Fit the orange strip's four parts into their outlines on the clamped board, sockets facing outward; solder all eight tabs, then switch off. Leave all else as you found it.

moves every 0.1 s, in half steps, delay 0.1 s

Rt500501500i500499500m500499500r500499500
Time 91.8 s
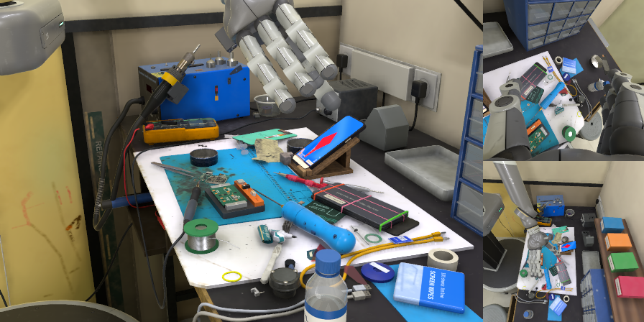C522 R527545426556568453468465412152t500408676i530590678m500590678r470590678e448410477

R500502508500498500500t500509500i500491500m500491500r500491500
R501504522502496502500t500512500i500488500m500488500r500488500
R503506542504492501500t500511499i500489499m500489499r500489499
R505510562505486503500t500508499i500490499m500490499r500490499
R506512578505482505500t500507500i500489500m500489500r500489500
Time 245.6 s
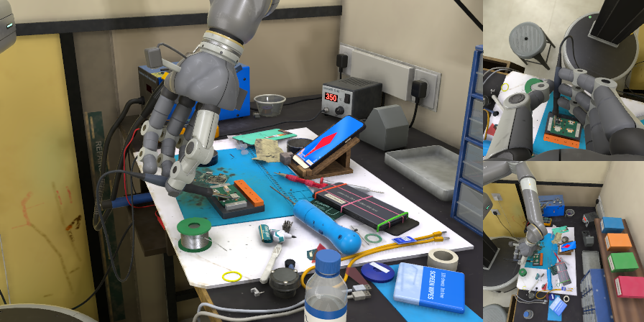C522 R476576430460586470450507586006t500471680i530500672m500501671r470500670e446477521

hold
hold
R500500500
hold
hold
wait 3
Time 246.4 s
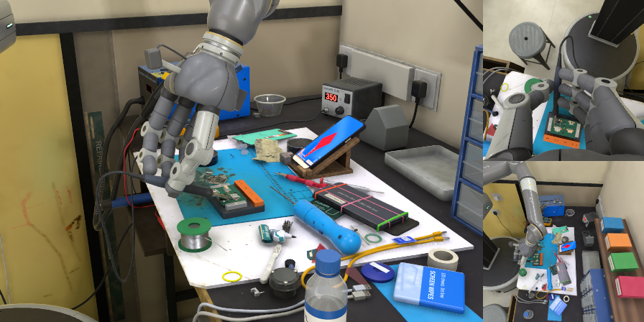C522 R476576430460586470450507586006t500471680i530500672m500501671r470500670e446478521

hold
hold
hold
hold
R500496500
R500490502
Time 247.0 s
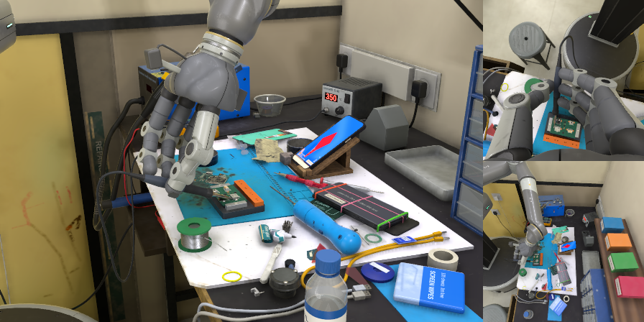C522 R476576430460586470450507586006t500471680i530500672m500501671r470500670e446478521

R496490509
R493492516
R491498518
R493502518
R496506511
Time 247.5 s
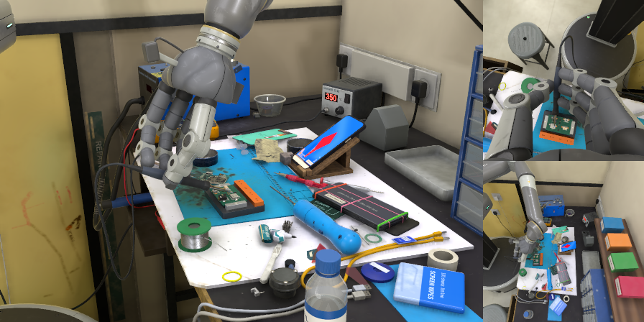C522 R475574434460586470450507586006t500471680i530500672m500501671r470500670e444476523

R499508504
R500508500
R500506498
hold
hold
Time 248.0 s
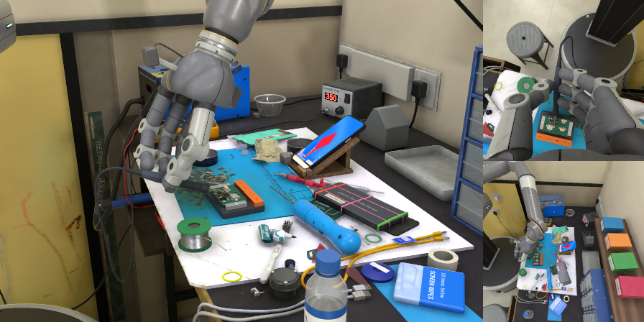C522 R475576435460586470450507586006t500471680i530500672m500501671r470499670e443476524

hold
hold
hold
hold
hold
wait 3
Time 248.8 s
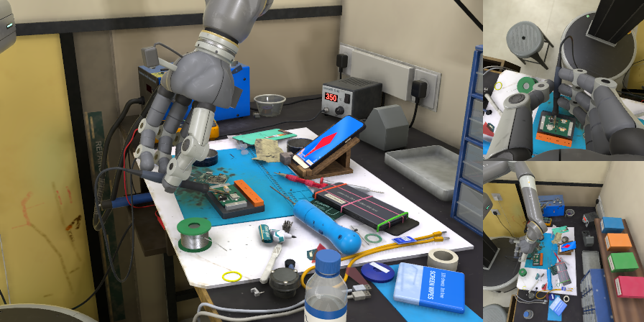C522 R475576435460586470450507586006t500471680i530500672m500501671r470499670e443476524

hold
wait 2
R498496498
R493494497e496504503
R484494493
R479496488
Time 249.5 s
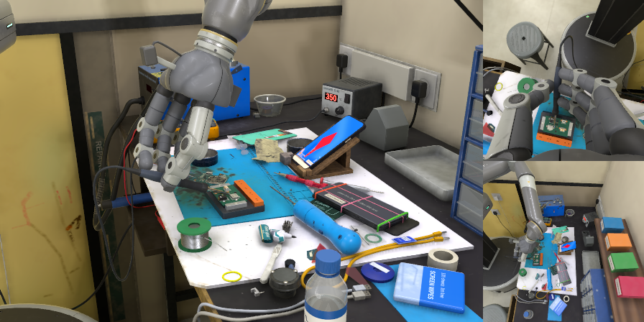C522 R474575434460586470450507587006t500471680i530500672m500501671r470499670e443476524

R483500489
R491506494
R496506499
R498504498
hold
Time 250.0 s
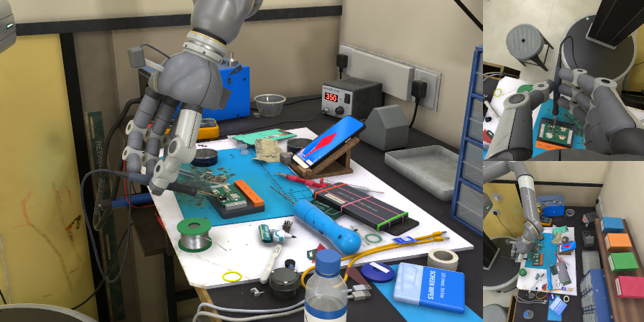C522 R470576432460586470450507586006t500471680i530500672m500501671r470499670e442477524

R500502500
hold
hold
hold
hold
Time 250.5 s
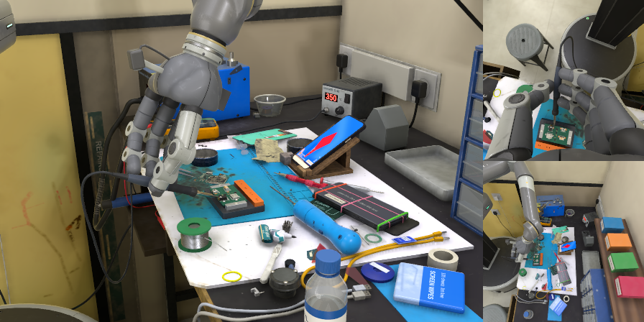C522 R470576432460586470450507586006t500471680i530500672m500501671r470499670e442477524

hold
hold
hold
hold
hold
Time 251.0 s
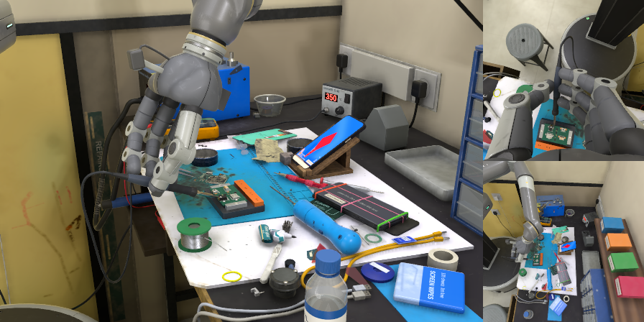C522 R470576432460586470450507586006t500471680i530500672m500501671r470499670e442477524

hold
hold
R498496502
R497492505
R493492514
R488496521
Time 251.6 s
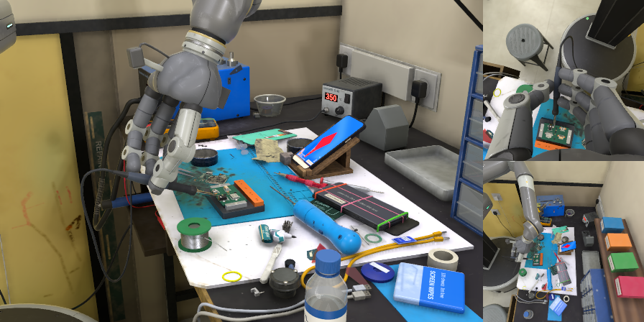C522 R470575433460586470450507586006t500471680i530500672m500501671r470499670e441476525

R491500516
R496504509
R498506502
R500506500
hold
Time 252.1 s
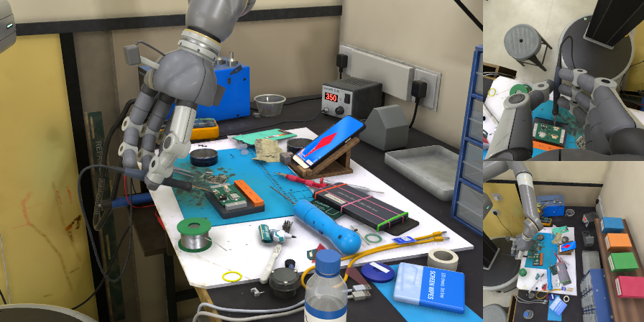C522 R468576436460586470450507586006t500471680i530500672m500501671r470499670e438476527

hold
hold
R500500500
hold
hold
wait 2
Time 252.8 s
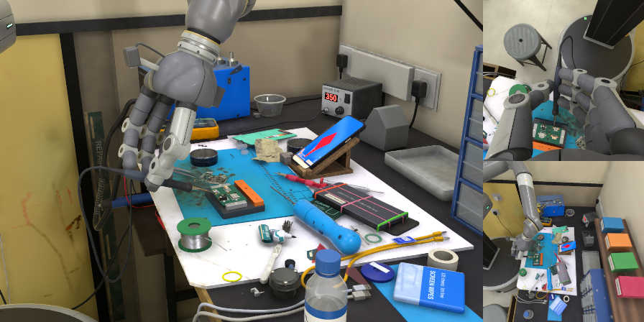C522 R468576436460586470450507586006t500471680i530500672m500501671r470499670e438476526

hold
hold
hold
hold
hold
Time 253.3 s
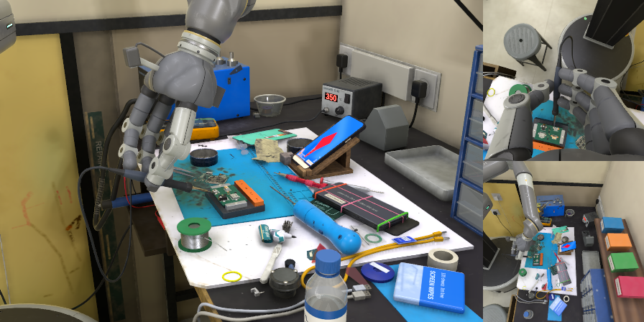C522 R468576436460586470450507586006t500471680i530500672m500501671r470499670e438476526

R502496500
R506490501
R517492505
R526496509
R520502508
R509506504
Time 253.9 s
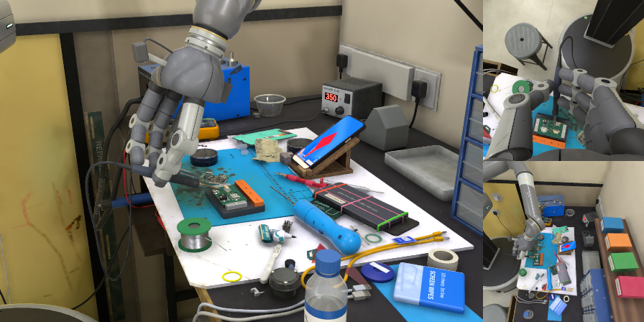C522 R472575437460586470450507586006t500471680i530500672m500501671r470499670e440475526

R502506502
R502504500
hold
hold
hold
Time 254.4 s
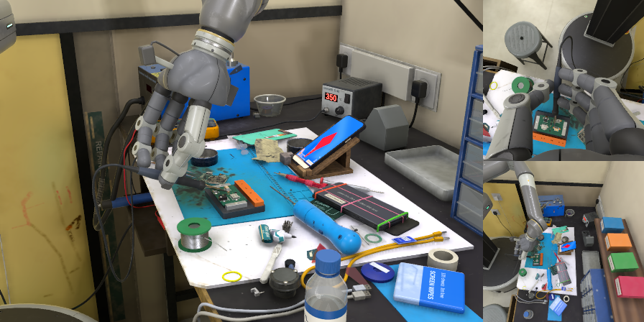C522 R473576438460586470450507586006t500471680i530500672m500501671r470499670e440476525

hold
hold
hold
hold
R500502500
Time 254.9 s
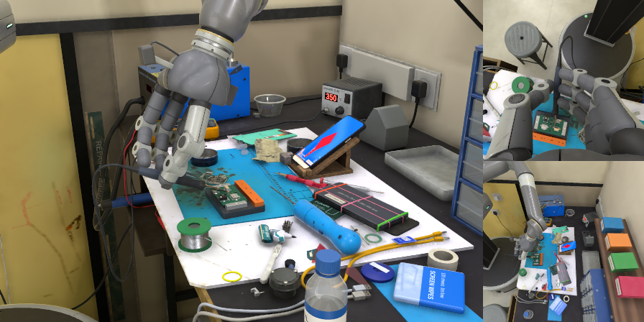C522 R473576438460586470450507586006t500471680i530500672m500501671r470499670e440476525

hold
R500500500
hold
hold
hold
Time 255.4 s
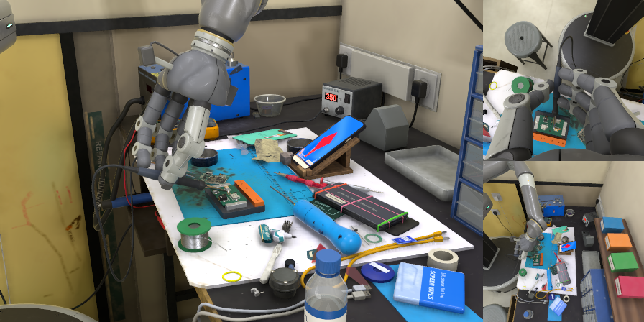C522 R473576438460586470450507586006t500471680i530500672m500501671r470499670e440476525

R500494500
R498488500
R497488507
R495492513
R493500516e484504511
R493504516
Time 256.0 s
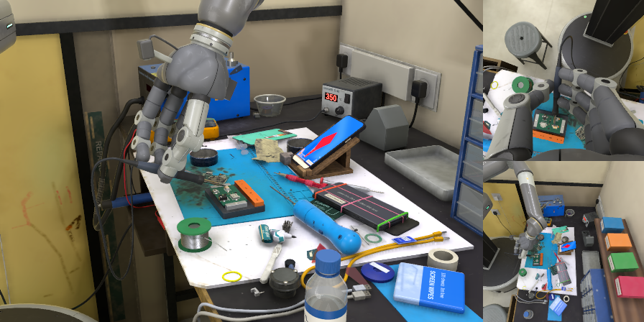C522 R472574439460586470450507586006t500471680i530500672m500501671r470499670e438474526

R496506511
R499508504
R500508498
R500506498
hold
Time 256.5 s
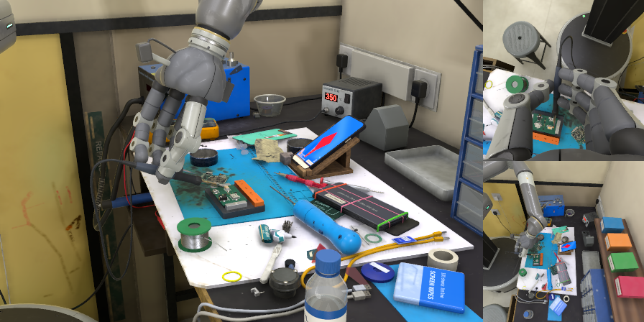C522 R471576441460586470450507586006t500471680i530500672m500501671r470499670e437475527

hold
hold
hold
hold
hold
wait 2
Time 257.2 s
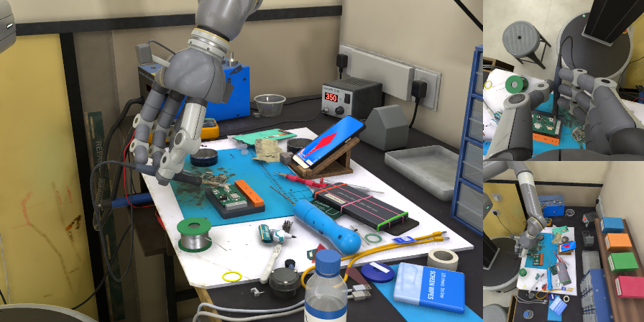C522 R471576441460586470450507586006t500471680i530500672m500501671r470499670e437475527

hold
hold
hold
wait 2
R498496498
R493492497
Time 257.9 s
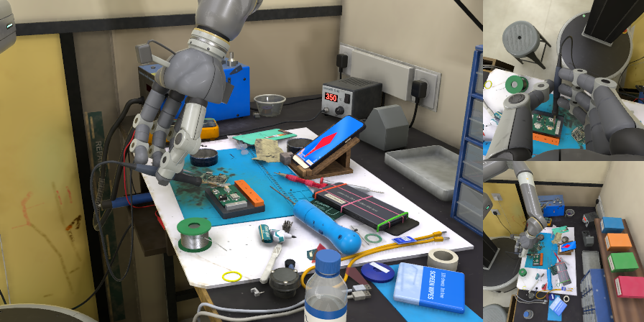C522 R471576441460586470450507586006t500471680i530500672m500501671r470499670e437475527

R484492493
R478496490
R482502491
R491504496
R495504497
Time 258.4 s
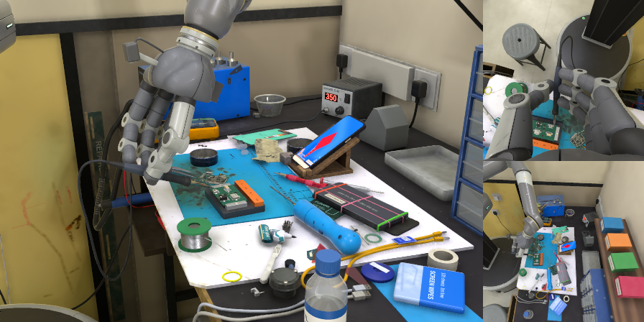C522 R467575440460586470450507586006t500471680i530500672m500501671r470499670e436475528

R498504498
hold
R500502500
hold
hold
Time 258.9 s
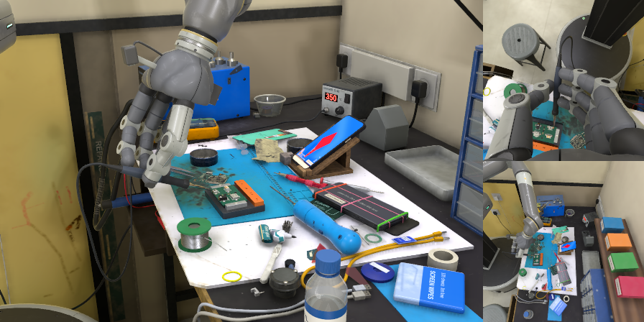C522 R467576439460586470450507586006t500471680i530500672m500501671r470499670e436475528

hold
hold
hold
hold
hold
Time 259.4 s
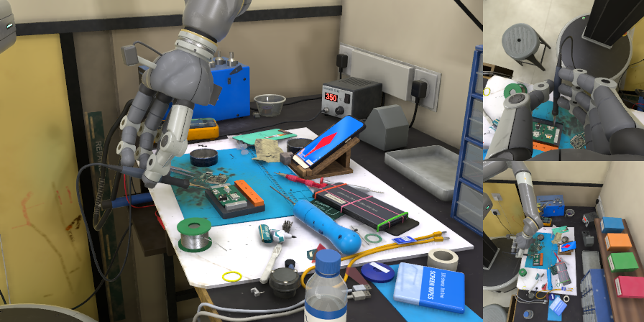C522 R467576439460586470450507586006t500471680i530500672m500501671r470499670e436475528

hold
hold
hold
hold
R500488500
R502478500500496500500
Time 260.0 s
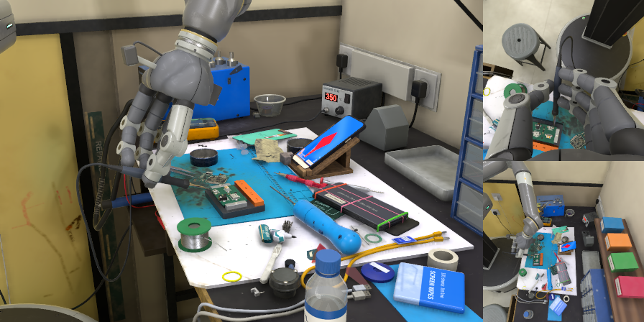C522 R467576439460586470450507586006t500471680i530500672m500501671r470499670e436475528

R504482499503486495500
R506494499506476491500
R508502498506472491500
R510506498506472491500
R508508498508472488500e476500511
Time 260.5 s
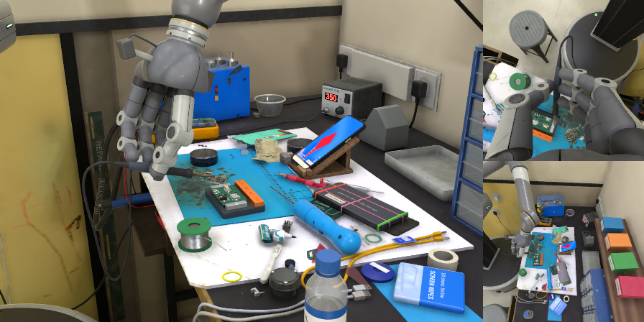C522 R469574439471590467436507576006t500471680i530500672m500501671r470499670e430472530

R508510498508472488500
R507510496506472491500
R508510498508472490500
R508510498508472488500
R507508496508472488500
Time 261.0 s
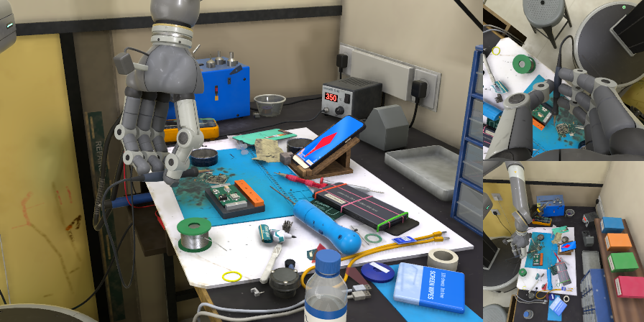C522 R471577439489594469418509557006t500471680i530500672m500501671r470499670e426471532

R507508496508472490500
R507510496506472491500
R507510496506472489500e498500500
R508510498508472488500e505502497
R507510496508472490500e513502495
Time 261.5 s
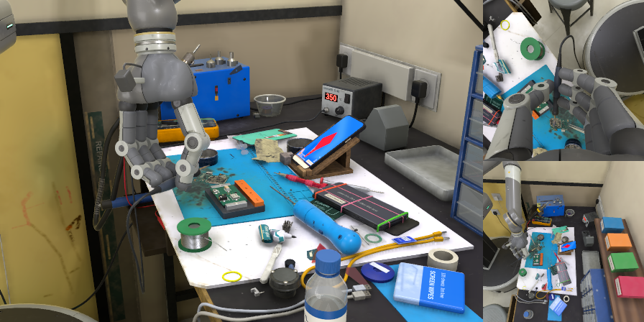C522 R474580438507597475407515534006t500471680i530500672m500501671r470499670e425469532

R509510496508470490500e519506494
R509510496508470488500e521512494
R507512496508472488500
R507518496508474490500
R507524496507476493500
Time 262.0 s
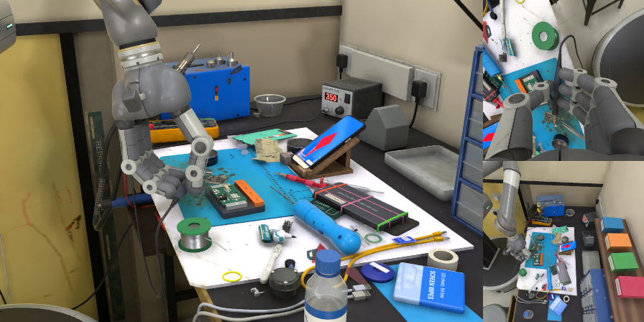C522 R477583437522597486403523509006t500471680i530500672m500501671r470499670e430471530

R504528497505484495500
R502528500
R500522500
R500514500
hold
